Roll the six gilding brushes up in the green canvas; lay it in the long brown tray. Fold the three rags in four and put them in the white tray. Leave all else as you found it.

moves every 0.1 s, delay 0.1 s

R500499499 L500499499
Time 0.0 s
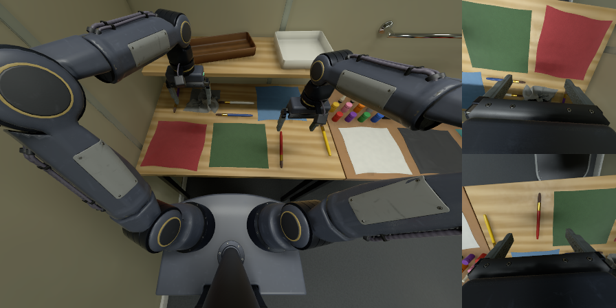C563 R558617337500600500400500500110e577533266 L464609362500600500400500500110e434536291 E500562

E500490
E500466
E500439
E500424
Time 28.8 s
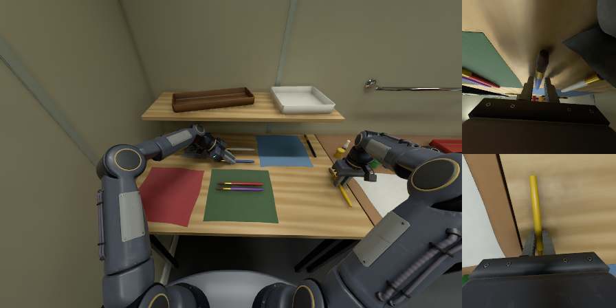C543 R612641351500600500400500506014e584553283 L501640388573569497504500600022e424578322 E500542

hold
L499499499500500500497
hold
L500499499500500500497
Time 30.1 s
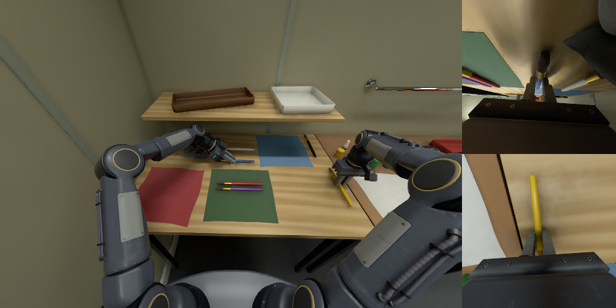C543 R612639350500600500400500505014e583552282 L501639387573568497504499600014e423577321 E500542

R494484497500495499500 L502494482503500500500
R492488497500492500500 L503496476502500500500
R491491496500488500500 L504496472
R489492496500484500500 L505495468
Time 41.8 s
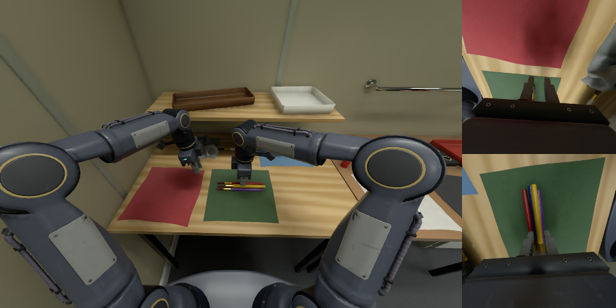C543 R512621348500600500495500400021e565542295 L467615358517598500502500600021e425541288 E500542

R526493505503518505500
R532494508503518505500
R538495510503517504500
R543495512502517504500
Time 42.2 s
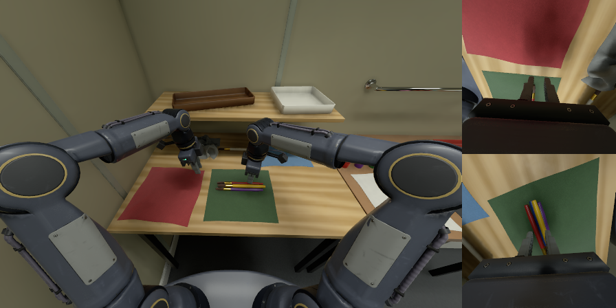C543 R523619352493600505469503405030e573539286 L467615358517598500502500600021e425541288 E500542

R547495513502517505500
R549495514503517505500
R551496515503517504500
R550497516503517504500
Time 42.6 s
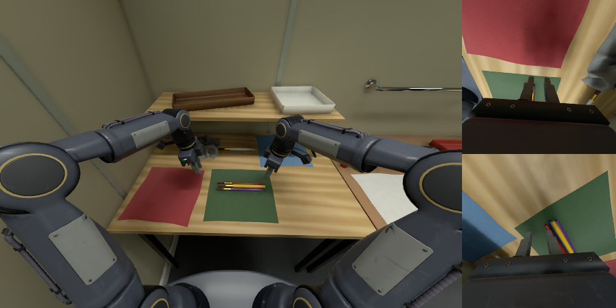C543 R544617358488599511445503416030e579539280 L467615358517598500502500600021e425541288 E500542

R550497516502518504500
R548497516502518504500
R543498516503517504500
R541499516504517504500
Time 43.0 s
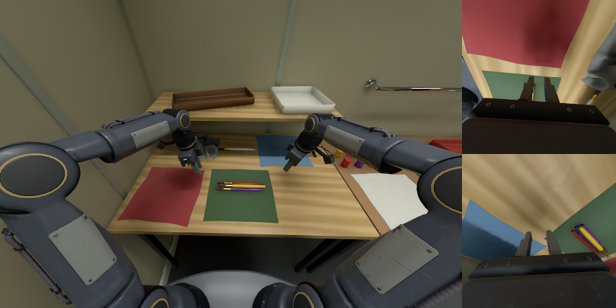C543 R565616365486597518425501434030e582540279 L467615358517598500502500600021e425541288 E500542

R537499516506516504500
R535499516509515503500
R536500516510515503500
R534500516510515503500
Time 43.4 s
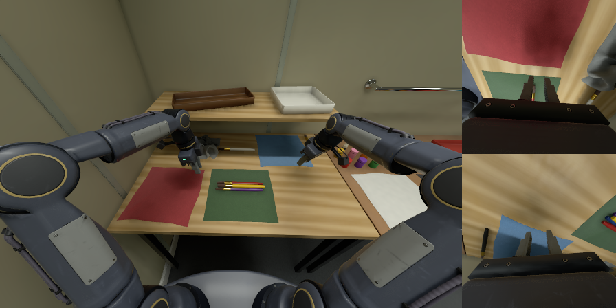C543 R581616372486594531412502453030e585541278 L467615358517598500502500600021e425541288 E500542

R534500517510516503500
R533499518510515502500
R531500519510515502500
R527501520510515503500
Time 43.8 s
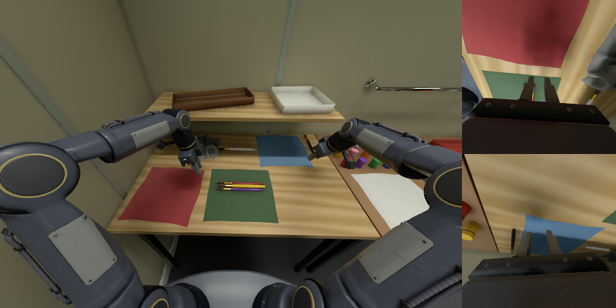C543 R596616380491588547403503475030e587542280 L467615358517599500502500600021e425541288 E500542

R523501520510515503500
R520500521510514503500
R515502524510511502500
R512504526509508501500
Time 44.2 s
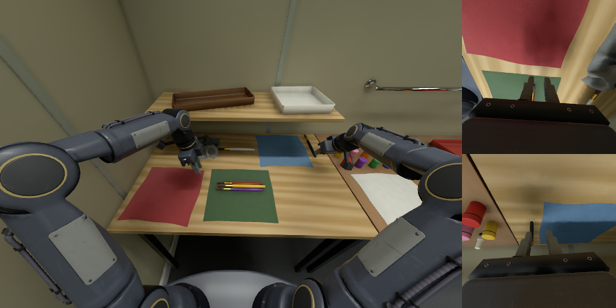C543 R602625388499580560400500497030e584552282 L464623357517599500503500600021e421549288 E500542

R508507527507505500500
R507508526506504499500
R504508523505503499500
R502506519505502500500
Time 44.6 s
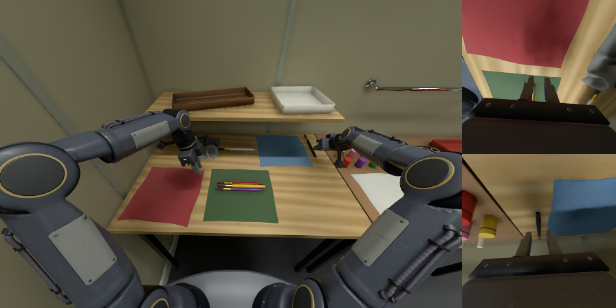C543 R606629399504574568400500505030e585557290 L464623357517599500503500600021e421549288 E500542

R501504513
R500503508502501500500
hold
R499500500
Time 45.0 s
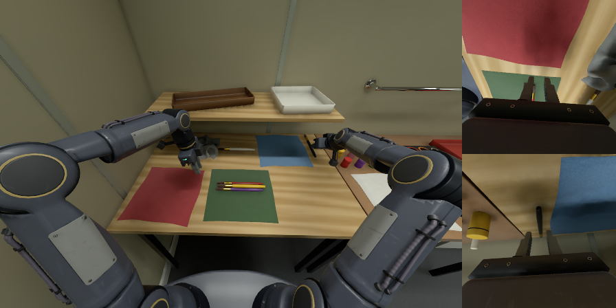C543 R607631405505571570400500507030e586559293 L464623357517599500503500600021e421549288 E500542

hold
hold
R500501504500500500497
R500504509
R499508514
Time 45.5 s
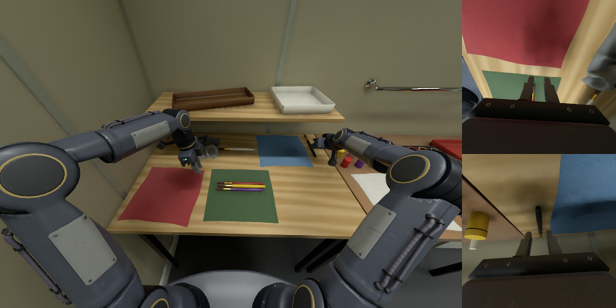C543 R607631406505571570400500507030e586561295 L464623357517599500503500600021e421549288 E500542

R499509517
R500510517501501500500
R500509515
R500508512
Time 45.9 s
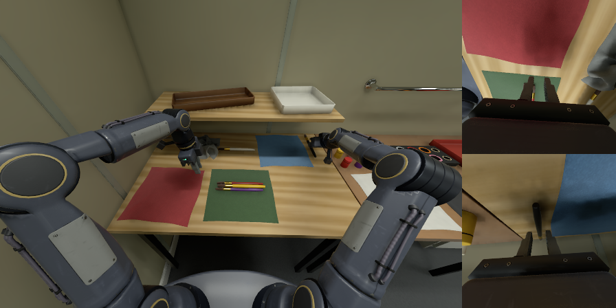C543 R607636413505571571400500508027e586566301 L464623357517599500503500600021e421549288 E500542

R499507509
R500505505
R500503503
hold
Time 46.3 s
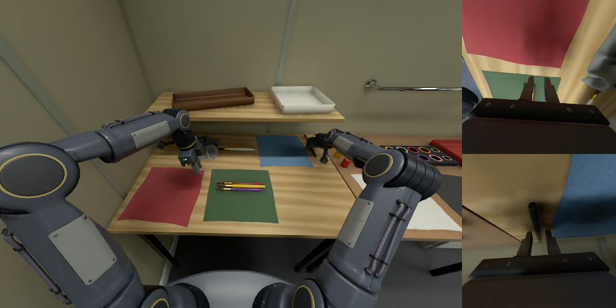C543 R607639417505570571400500508027e586569304 L464623357517599500503500600021e421549288 E500542

R499500500
hold
hold
R500499500
hold
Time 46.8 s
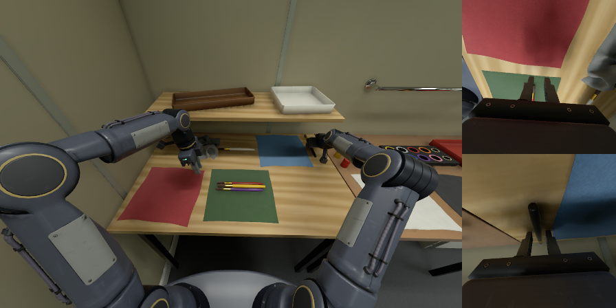C543 R607639418506570571400500508027e586570305 L464623357517599500503500600021e421549288 E500542

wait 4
R499498499
hold
hold
hold
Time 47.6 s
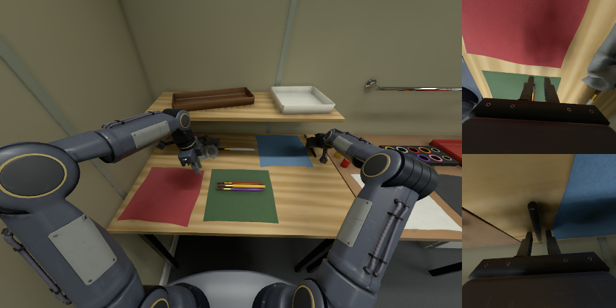C543 R607639418506570571400500508027e586570305 L464623357517599500503500600021e421549288 E500542

R499499499500500500497
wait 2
R500499499
R500499499500500499497
hold
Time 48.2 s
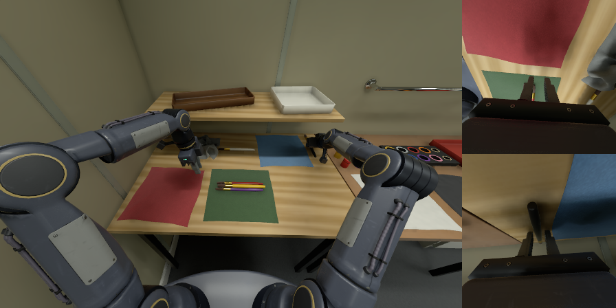C543 R607639418506570571400500508020e586569305 L464623357517599500503500600021e421549288 E500542

R499499499500500500497
hold
R500499499500500500497
hold
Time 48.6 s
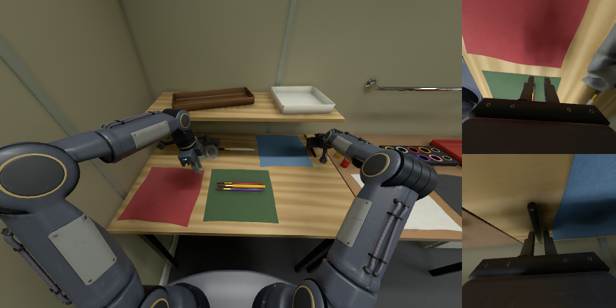C543 R607639418506570571400500508014e585569305 L464623357517599500503500600021e421549288 E500542

R500499499500500500497
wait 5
R499497499
R499494498
R499491495
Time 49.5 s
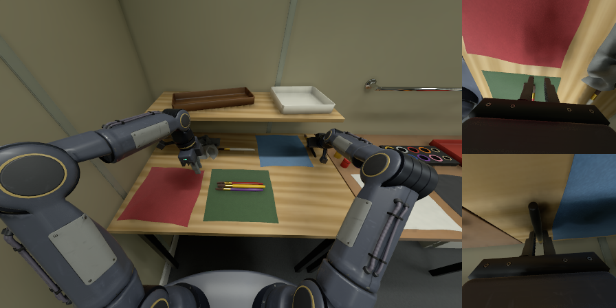C543 R607639417506571571400500508014e585569305 L464623357517599500503500600021e421549288 E500542

R498489491
R497488486
R496487481499499500500
R494488471498498500500
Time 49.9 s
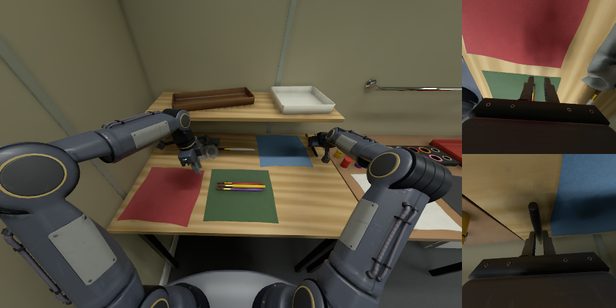C543 R606634412505571570400500508014e585564299 L464623357517599500503500600021e421549288 E500542

R491488461498497500500
R489488453498497500500
R486489448498497500500
R484490449498497500500
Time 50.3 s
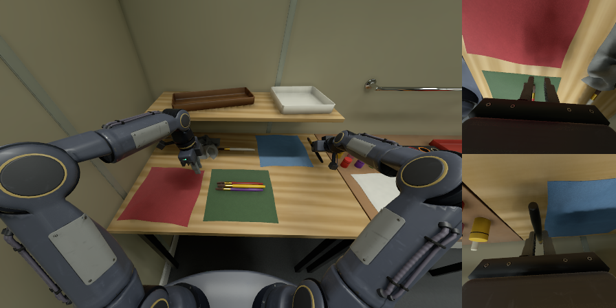C543 R601629393503573569400501503014e584553283 L464623357517599499503500600021e421549288 E500542

R483492453498497500500
R481493459496493500500
R479494466495488499500
R476494469494485498500
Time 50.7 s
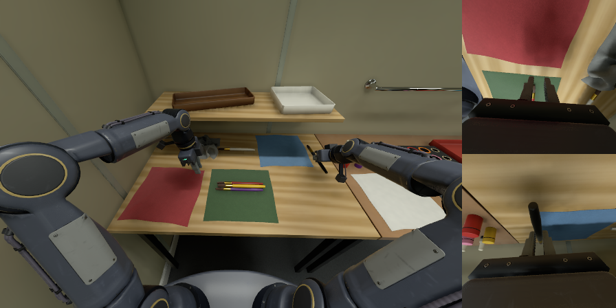C543 R596619378496576565400501492014e586539271 L467615358517599500502500600021e425541288 E500542

R473495471493484498500
R470495473493484499500
R467495474493483498500
R467496476494484498500
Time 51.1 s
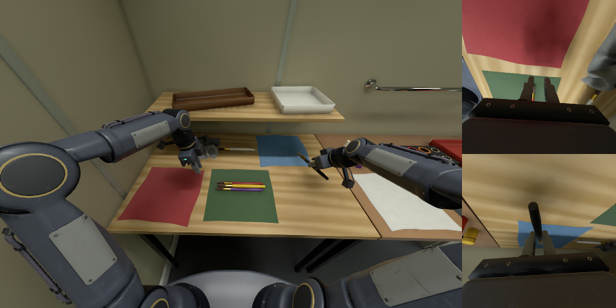C543 R584617366484582555405502468014e583537263 L467615358517599500502500600021e425541288 E500542

R466497477494484498500
R467497480493484498500
R468497482494484499500
R469498484496484500500
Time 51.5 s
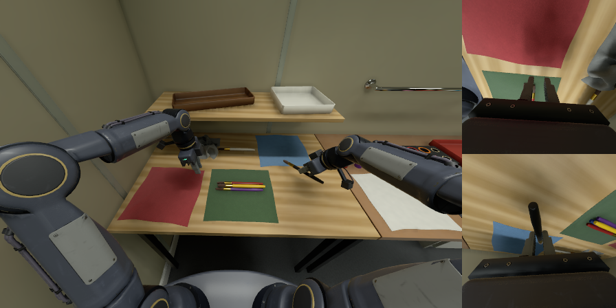C543 R570616357475587542416501446014e582536260 L467615358517599500502500600021e425541288 E500542

R471500484498483500500
R472500485500483501500
R474500486501483502500
R474500487501483502500
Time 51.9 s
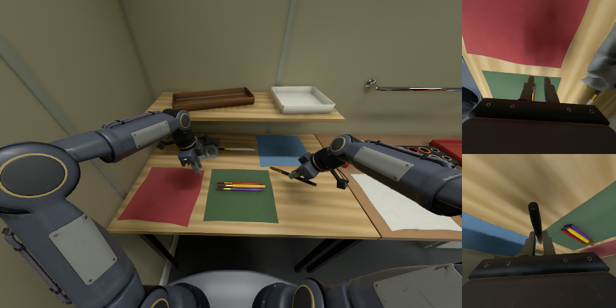C543 R558616351464587533431500427014e581535259 L467615358517599500502500600021e425541288 E500542

R474499488501482502500
R474500488501482502500
R474501489501483502500
R473501490501483502500
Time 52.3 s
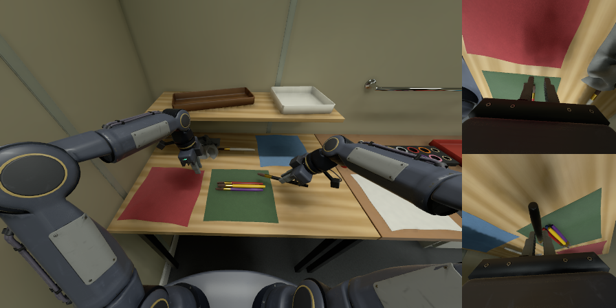C543 R547616346454586524453499412014e582536261 L467615358517599500502500600021e425541288 E500542

R471501492501483502500
R469501493501483502500
R466501494501483503500
R459504495502485506500
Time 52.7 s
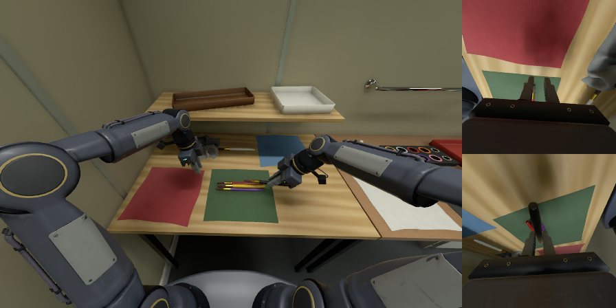C543 R533617344447584512477500403014e583537267 L467615358517599500502500600021e425541288 E500542

R453507495502488509500
R450510496502489511500
R456512497501491511500e508513532
R470512498501493509500
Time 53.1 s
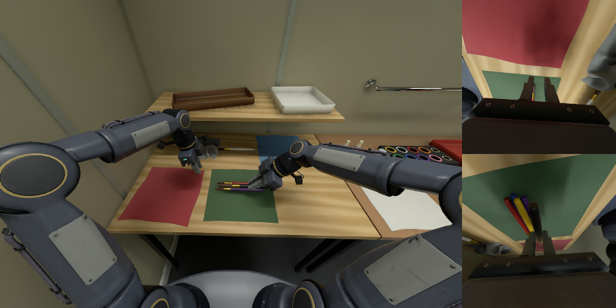C543 R513622342434575504494500400014e585541279 L467615358517598500502500600021e425541288 E500542

R488510499501496506500
R497508499
R500507499
R500506500500500501500
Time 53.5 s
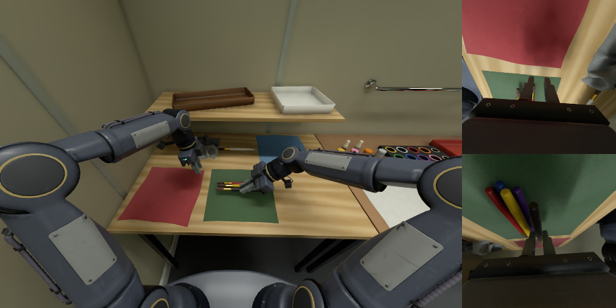C543 R510626342430571502497500400014e587544283 L467615358517598500502500600021e425541288 E500542

R500505500
hold
R500501499
hold
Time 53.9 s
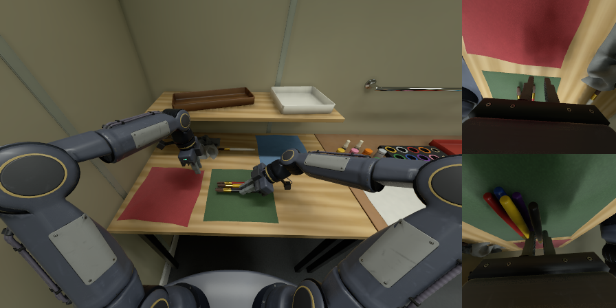C543 R510627342429571502497500400014e587544285 L467615358517598500502500600021e425541288 E500542

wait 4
R501500499
hold
hold
hold
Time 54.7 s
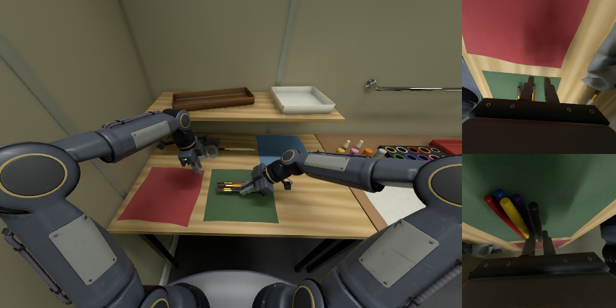C543 R510628342429571502497500400014e587544285 L467615358517598500502500600021e425541288 E500542

R500499499500500500504
hold
hold
hold
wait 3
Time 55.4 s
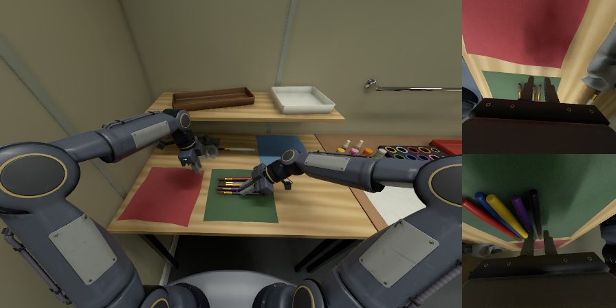C543 R510627342429571502497500400018e587544285 L467615358517598500502500600021e425541288 E500542

R499500499
hold
hold
hold
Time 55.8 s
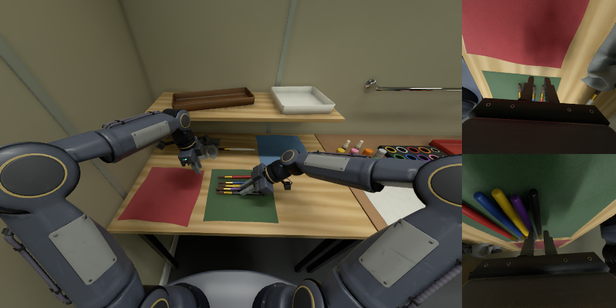C543 R510628342429571502497500400018e587545285 L467615358517598500502500600021e425541288 E500542

hold
hold
R501496499
R502493499
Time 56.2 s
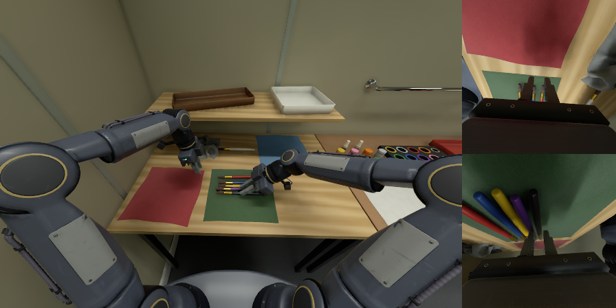C543 R510628342429571502497500400018e587544284 L467615358517598500502500600021e425541288 E500542

R502490500
R501490502501500500500
R501493510502500502500
R501497516503500503500
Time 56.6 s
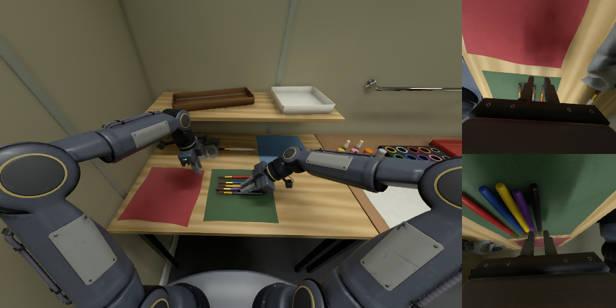C543 R511624343429571502497501400018e587544283 L467615358517598500502500600021e425541288 E500542

R501500513
R500500504502500501500
hold
hold
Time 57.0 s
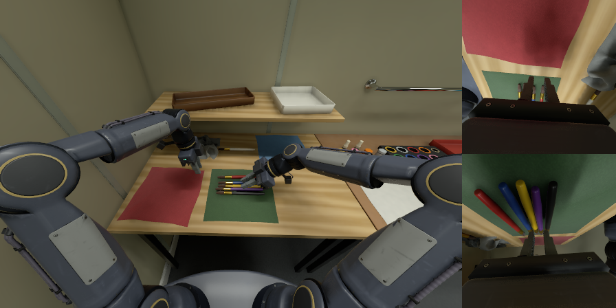C543 R511624347427569504497504400018e588545285 L467615358517598500502500600021e425541288 E500542

R499500523502500502510
R500500547504500504500
R500502557504500505500
R500501554504501504500
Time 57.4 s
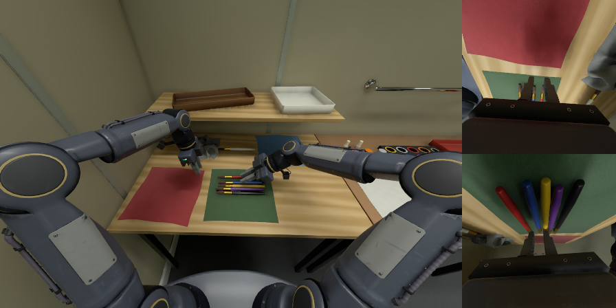C543 R511624361425566507497507400024e589552297 L467615358517599500502500600021e425541288 E500542

R500502547504501503500
R499502542503501502500
R498502536502500501500
R498502533502500501500
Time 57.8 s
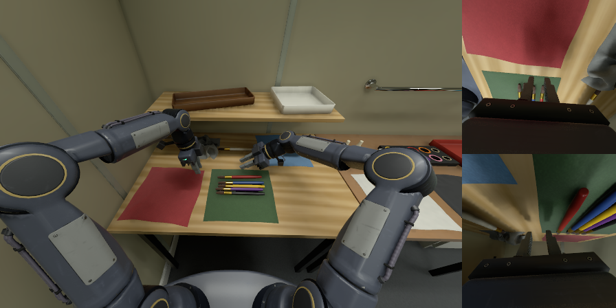C543 R511625380422562510496511401028e587562309 L467615358517599500502500600021e425541288 E500542

R497502532502500501500
R497502531502501501500
R497501529
R498501529
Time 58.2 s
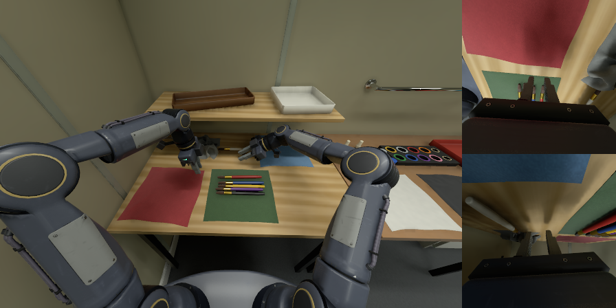C543 R510626394421561511496513401028e582570318 L467615358517599500502500600021e425541288 E500542

R498500526500500500500
R499500524
R499499520
R499499514500500500500
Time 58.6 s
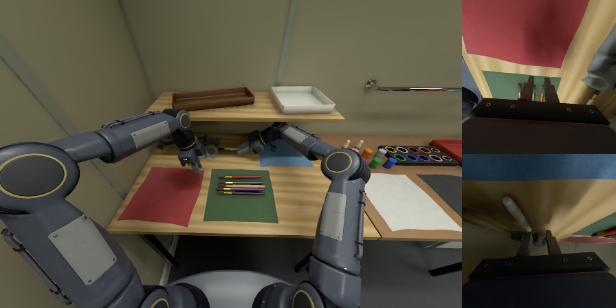C543 R509627405421561511496513401028e576577325 L467615358517599500502500600021e425541288 E500542

R499499509
R499499506
R500499502
hold
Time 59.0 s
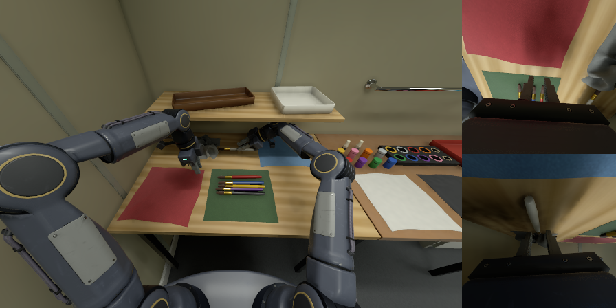C543 R509627409421561511497513401028e573580327 L467615358517598500502500600021e425541288 E500542

hold
hold
R499501500498500500500
R498503500497500499500
R498506501495501499500
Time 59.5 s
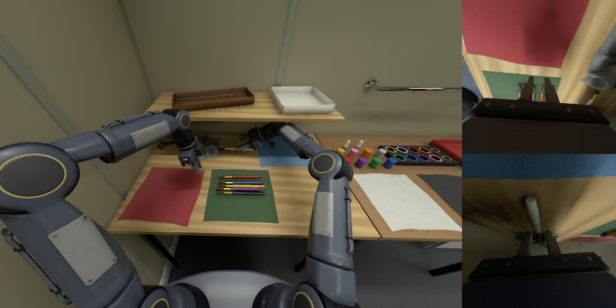C543 R508628410422562509497510401028e572581328 L467615358517598500502500600021e425541288 E500542

R498507501494501498500
R498507501494501498500
R497505501495500499500
R498504500497500499500
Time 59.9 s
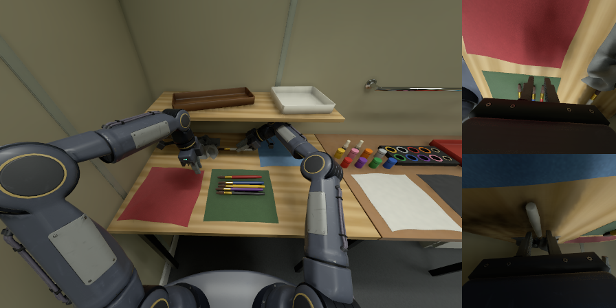C543 R507631410423564505496502400028e567585331 L467615358517598500502500600021e425541288 E500542

R499502500498500499500
hold
hold
hold
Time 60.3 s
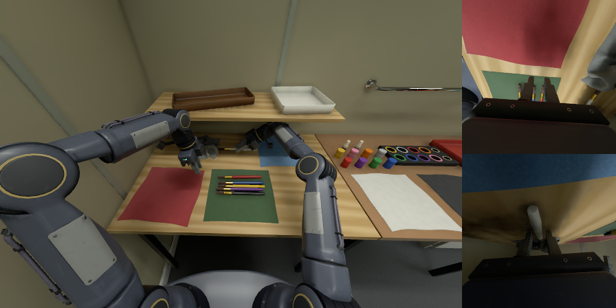C543 R507631411424565503496500400028e566587332 L467615358517598500502500600021e425541288 E500542

R500499499500500500497
hold
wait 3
R500499498500500500497
hold
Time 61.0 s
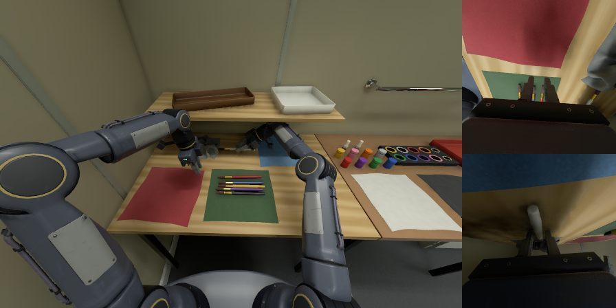C543 R507631411424565503496500400021e566587332 L467615358517598500502500600021e425541288 E500542

R500499499501500500497
hold
R500499499500500500497
hold
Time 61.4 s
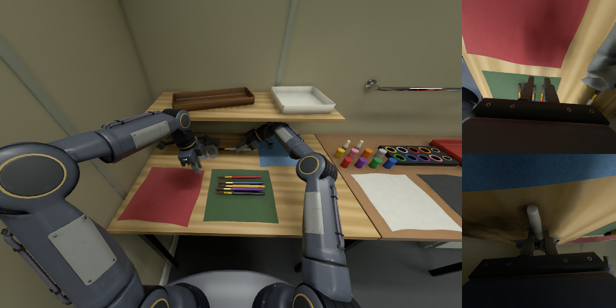C543 R507631411424565504496500400016e566586332 L467615358517598500502500600021e425541288 E500542

R500499499500500500497
hold
R500499499500500500497
hold
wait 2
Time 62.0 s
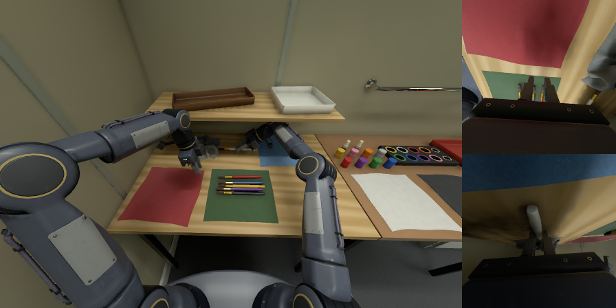C543 R507631411424565503496500400014e566587332 L467615358517598500502500600021e425541288 E500542

hold
R501498498
R501496497501500500500
R501494494503500501500
R501494490503500501500
R503494483503500500500
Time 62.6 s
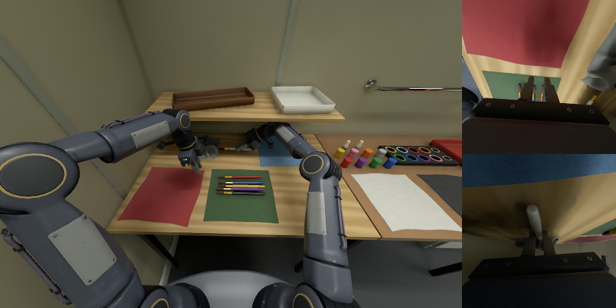C543 R508630409423564505496503400014e569582329 L467615358517598500502500600021e425541288 E500542

R503495476503500500500
R502496468504500500500
R502497461503500500500
R503496460502499500500
